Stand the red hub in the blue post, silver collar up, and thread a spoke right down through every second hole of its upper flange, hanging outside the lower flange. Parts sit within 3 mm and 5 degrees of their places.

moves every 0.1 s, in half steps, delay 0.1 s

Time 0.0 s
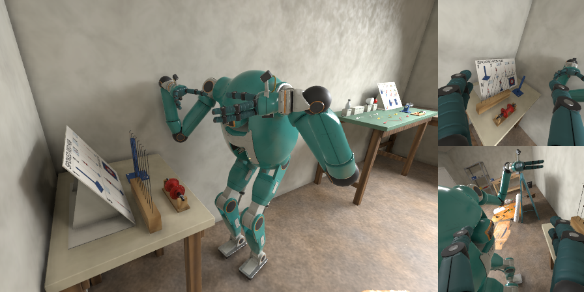C522 R472541500567523430426526438126t500425646i512574647m488574647e446600548 L506527401404511527524478595126t500575645i512426647m488426647e603580405

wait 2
B500503498
B500506496
B500509495
B500511494
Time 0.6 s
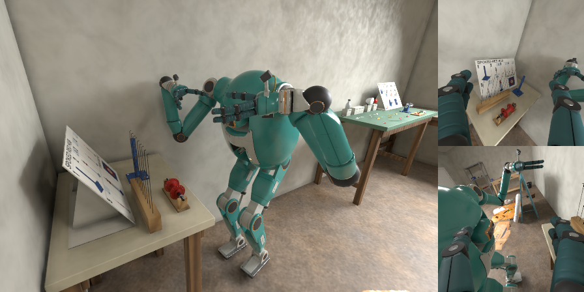C522 R473541500567523429426526439126t500425646i512574647m488574647e447600548 L506527401405511528525478594126t500575645i512426647m488426647e604580403

B500514492
B501516489
B501519488
B501521487
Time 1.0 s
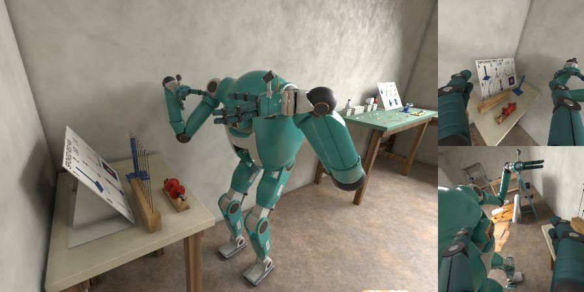C522 R476541497565523427424526441126t500425646i512574647m488574647e452600546 L507527397405511531528478594126t500575645i512426647m488426647e605580398

B500524486
B500526484
B501528482
B501530481
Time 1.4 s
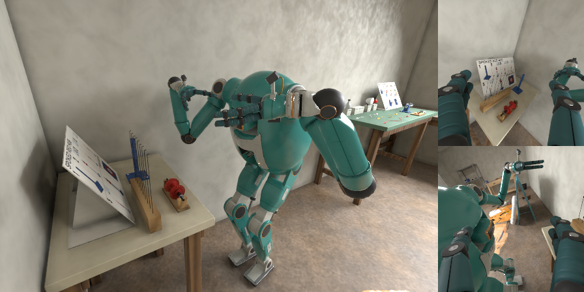C522 R483541492561523424421526444126t500425646i512574647m488574647e460600543 L509527391407511535532478592126t500575645i512426647m488426647e606580388

B501532481
B501533480
B502535478
B502536477
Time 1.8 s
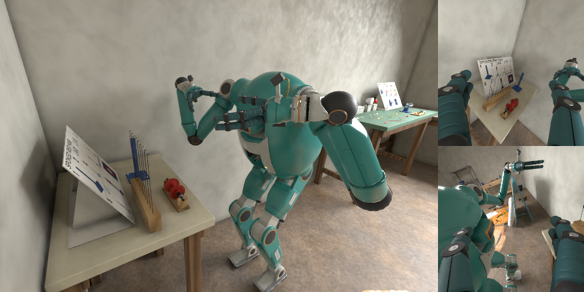C522 R490541486557523421418526449126t500425646i512574647m488574647e470600537 L510527383409511540537478590126t500575645i512426647m488426647e607580375

B501537477
B501538477
B501539476
B502540476
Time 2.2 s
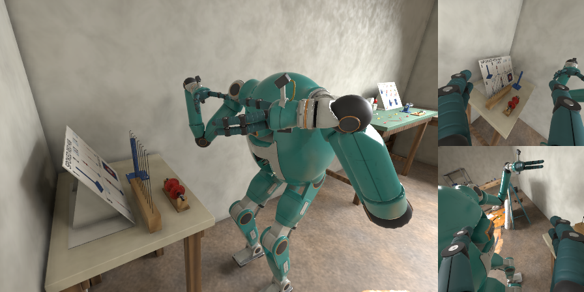C522 R498541478551523417415526455126t500425646i512574647m488574647e481600531 L511527374412511547544478587126t500575645i512426647m488426647e607580359

B502540475
B501540475
B501540475
B501539476
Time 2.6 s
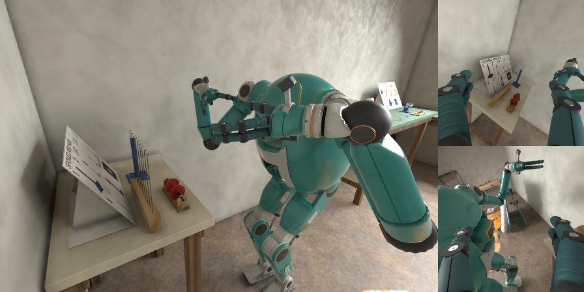C522 R506541468545523414412526461126t500425646i512574647m488574647e493600522 L511527364416511553550478584126t500575645i512426647m488426647e606580341

B502539476
B502539476
B502538476
B501537477
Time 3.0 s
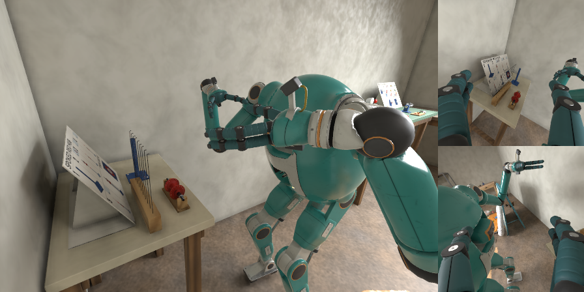C522 R513541458538523411409526468126t500425646i512574647m488574647e505600513 L510527354420511559556478580126t500575645i512426647m488426647e603580325

B501536478
B501535479
B501533480
B501531481
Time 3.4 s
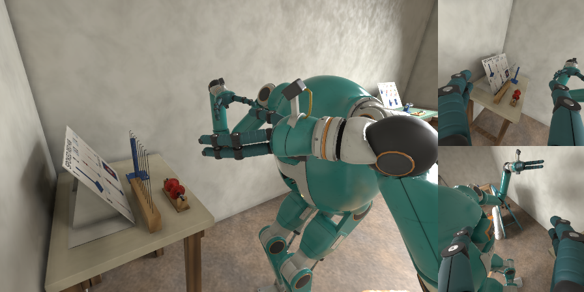C522 R519541449532523408407526474126t500425646i512574647m488574647e514600504 L510527345424511564561478576126t500575645i512426647m488426647e600580309

B501530481
B501528483
B501525484
B501523486
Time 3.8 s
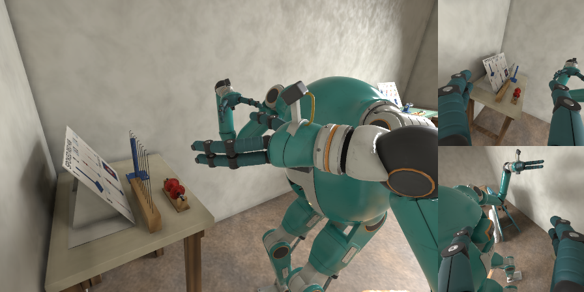C522 R524541441527523407406526479126t500425646i512574647m488574647e522600496 L508527337428511568565478573126t500575645i512426647m488426647e597580297

B500521487
B500518489
B500516490
B500513492
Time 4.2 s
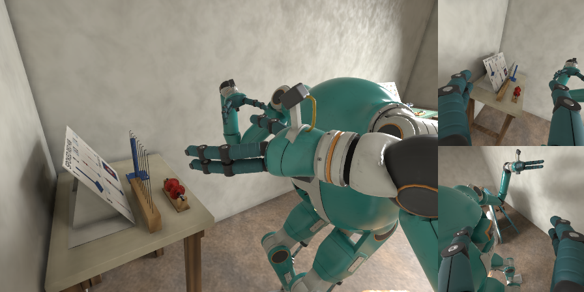C522 R526541435524523406405526483126t500425646i512574647m488574647e527600490 L507527333430511571568478570126t500575645i512426647m488426647e594580288

B500511493
B501508495
B501505497
hold
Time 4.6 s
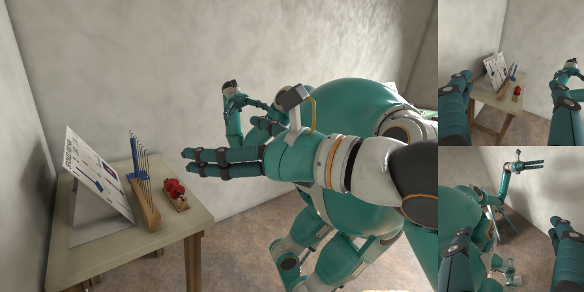C522 R528541433522523405405526484126t500425646i512574647m488574647e530600487 L507527330432511572569478569126t500575645i512426647m488426647e592580284

hold
hold
hold
hold
R500504500 L500504500
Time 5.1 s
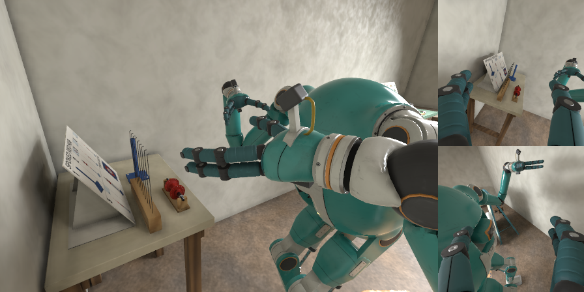C522 R527541433522523405405526484126t500425646i512574647m488574647e530600487 L506527330432511572569478569126t500575645i512426647m488426647e592580283

R498516500500500498500e505516520 L498518500500500498500e504512496
R498534500e504532536 L496538500e504528490
R498546500e522534585 L498550500e504542490
R500548500498500500500e575496682 L500550500e504546494
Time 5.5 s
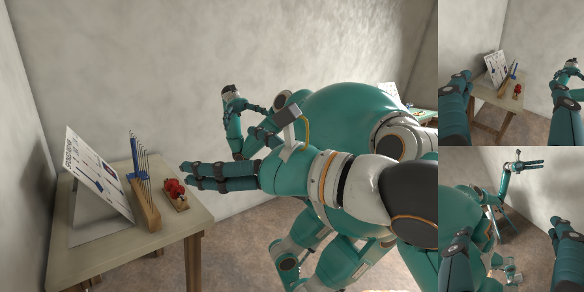C522 R527546433522523405405527484126t500425646i512574647m488574647e531604491 L506533330432512572569477569126t500575645i512426647m488426647e593583283

R502546502496500500500e604444721 L502546502e504544498
R502542504498500502500e587408682 L504538502e500540496
R500538500502500502500e562396631 L502536500e498538494
R498536498502500502500e546400592 L500534500e498536494
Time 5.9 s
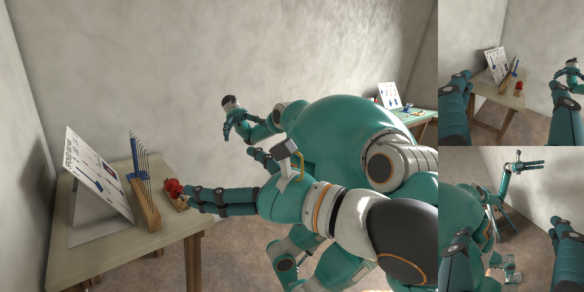C522 R528556433523523405405527484126t500425646i512574647m488574647e547594529 L506543330432512572569478569126t500575645i512426647m488426647e594593282

R500528498e531424558 L500524500500500502500e494530492
R502512500498500502500e517456529 L502510500e494516492
Re508482510
hold
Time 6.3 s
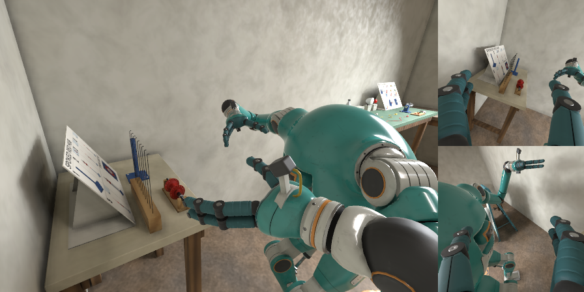C522 R528561433522523405405526484126t500425646i512574647m488574647e554578543 L506547330432511572569478569126t500575645i512426647m488426647e593599280

hold
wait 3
L500500500
hold
hold
